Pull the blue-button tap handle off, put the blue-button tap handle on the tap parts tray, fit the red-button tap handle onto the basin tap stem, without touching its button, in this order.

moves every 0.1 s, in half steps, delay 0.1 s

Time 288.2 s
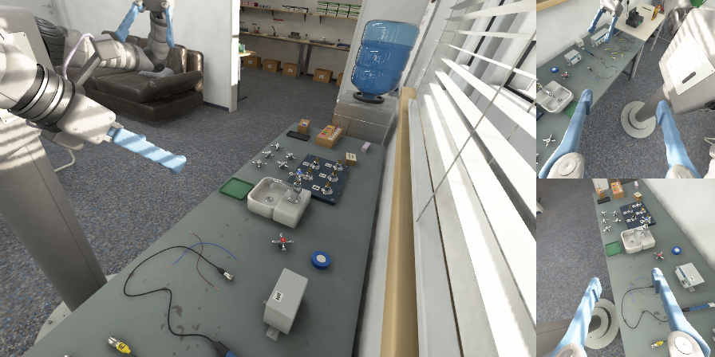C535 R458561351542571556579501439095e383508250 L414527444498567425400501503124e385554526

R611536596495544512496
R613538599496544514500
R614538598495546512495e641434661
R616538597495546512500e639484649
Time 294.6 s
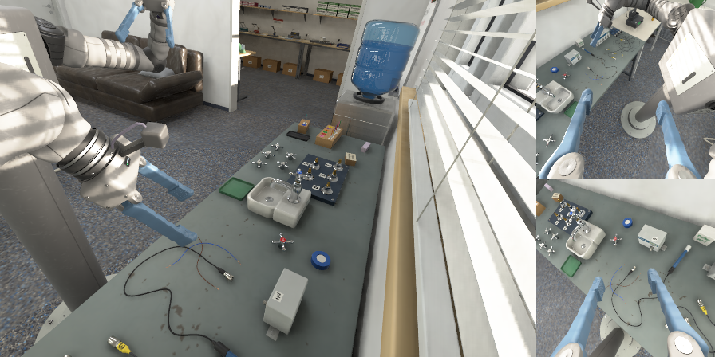C535 R471581333551581529530515406085e389549249 L415527444498566425400501503124e385554527

R516496556495488499500e556498525
R517494553494488497500e554492526
R515494549492488498500e552486526
R514492545491488496500e546482524
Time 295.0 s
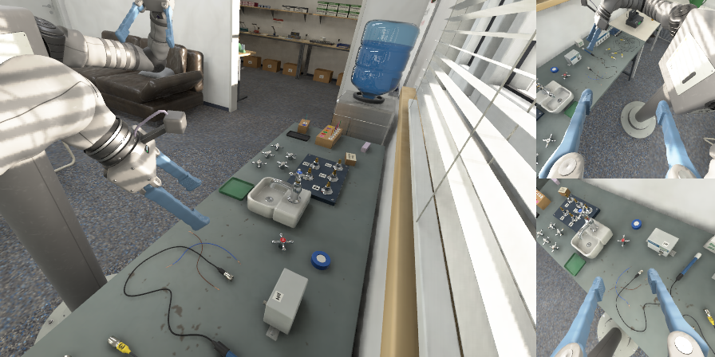C535 R474580341550581530536512407085e398548253 L415527444498566425400501503124e385554527

R511492540491488496500e544480523
R511490535491490496500e538478522
R510490529491490496500e534478519
R510490525491492496500e531478517
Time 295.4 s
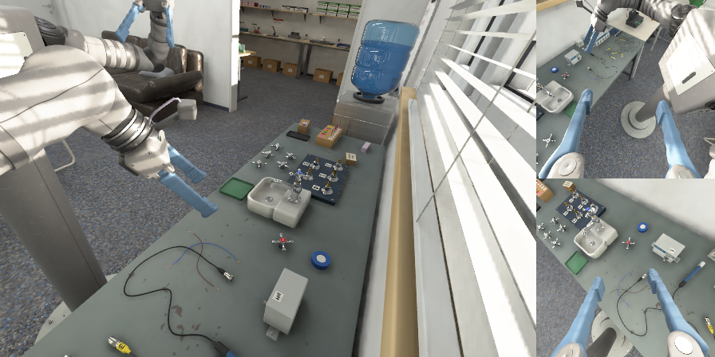C535 R476579347550582528542505409085e405545256 L415527444498566425400501503124e385554527

R508492518491494496500e525478516
R507494517492496498500e521480513
R506494510494496497500e515484510
R505496509e511488507
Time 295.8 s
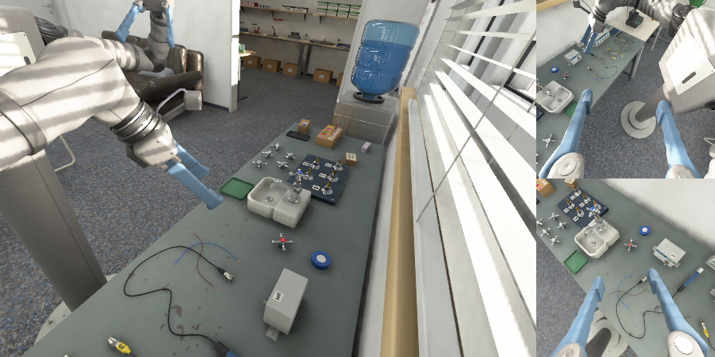C535 R477578350551582526545501410085e408542259 L415527444498566425400501503124e385554527

hold
hold
hold
hold
R509500511498502501500
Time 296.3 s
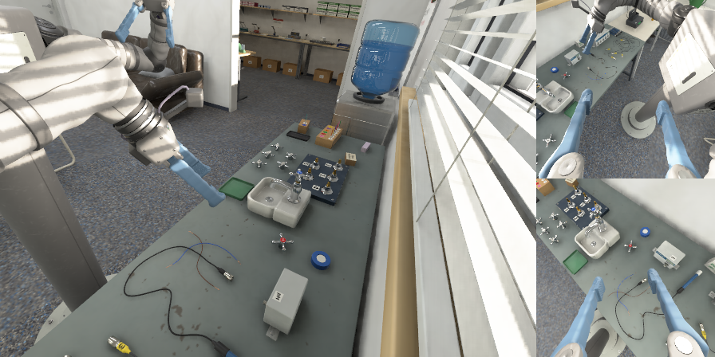C535 R477578350551582526545500411085e409541259 L414527444498566425400501503124e385554527

R522500526499506503500
R546500552499514503500
R567500577499522505500
R584500597499528505500
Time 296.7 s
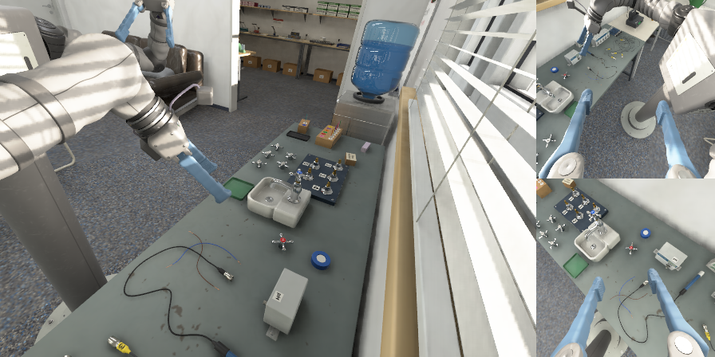C535 R485578358551583522538501408085e417542266 L414527444498567425400501503124e385554527

R592498611498530508500
R596498615498532508500
R597498617497532506500
R598500619499532505500e579458660
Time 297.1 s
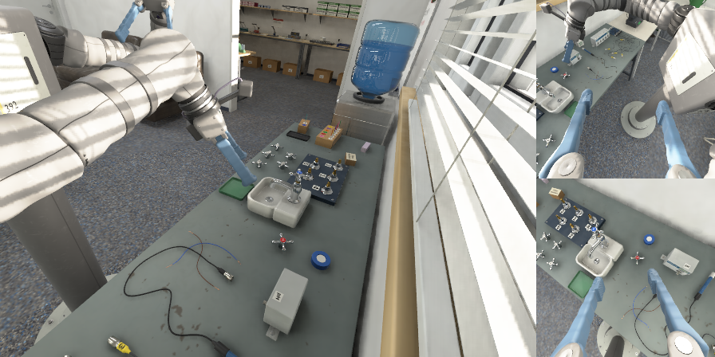C535 R499578376550586512522501403085e435540289 L415527444498567425400501503124e385554526

R597504617499532505500e564442664
R602512612499532505500e550450667
R604524604499532505500e539462672
R602546589499532505500e525486668
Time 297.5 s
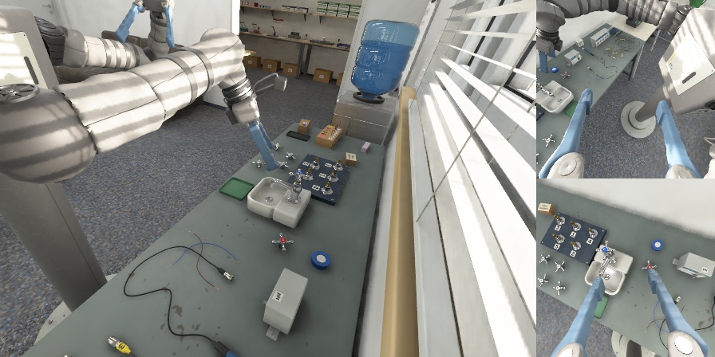C535 R513580391547588504507501400085e444532315 L414527444498567425400501503124e385554527

R596560570499530503500
R574564545499524503500
R552556523500518500500
R530538508
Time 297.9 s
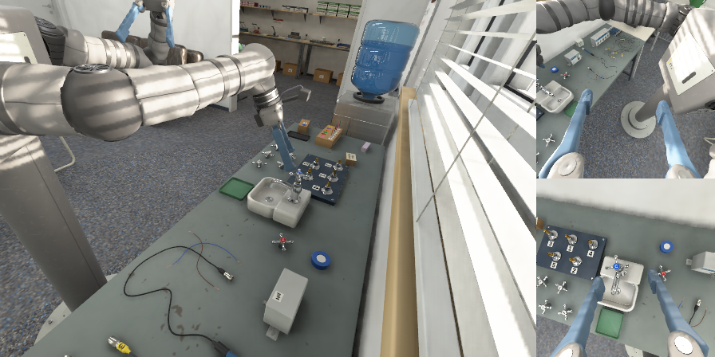C535 R526588400545589497493500400085e446534336 L415527444498567425400501503124e385554527

hold
hold
hold
hold
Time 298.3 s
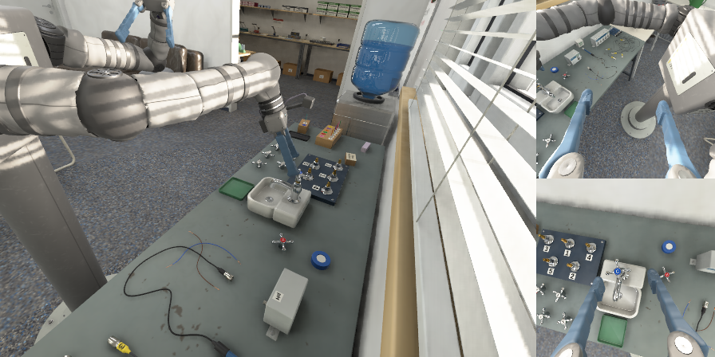C535 R528591401545589496491500400085e446535338 L414527444498566425400501503124e385554527

hold
R505504509500502500492
R513510518
R524526525
R533542525500502500500
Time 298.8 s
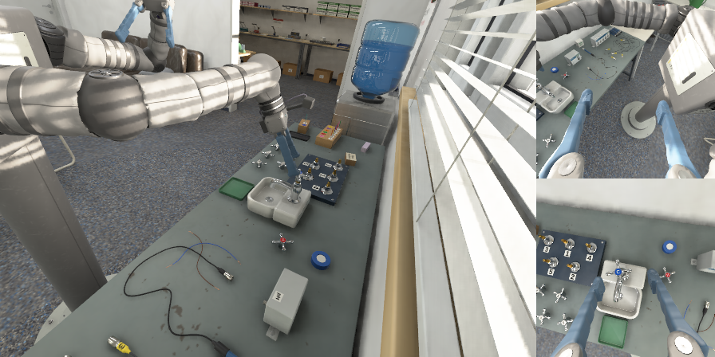C535 R529592403545589496490500400077e445536342 L414527444498566425400501503124e385554527

R537556516
R535560508
R529552502
R521538500
